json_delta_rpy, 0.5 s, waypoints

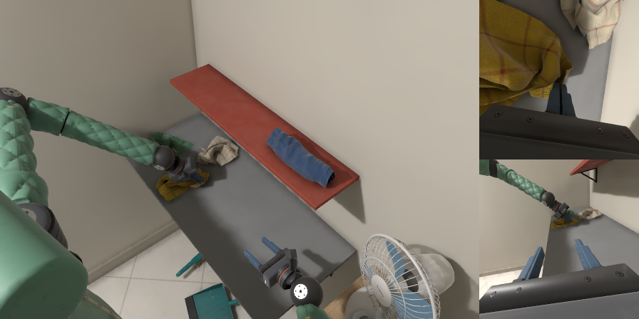R 585 120 161, -7 98 -17, 100 7 0, 60. L 630 554 34, 58 -19 -79, 69 -40 61, 2. Base. Camera 208 -330 1164, 39 57 -72, 82 -57 0

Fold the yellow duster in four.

{"right": {"position": {"x": 0.2, "y": 0.6, "z": 0.4}}, "left": {"position": {"x": -3.2, "y": -8.5, "z": 30.7}, "rotation": {"roll": 0.2, "pitch": 5.1, "yaw": 6.5}, "grip": 0.00}}
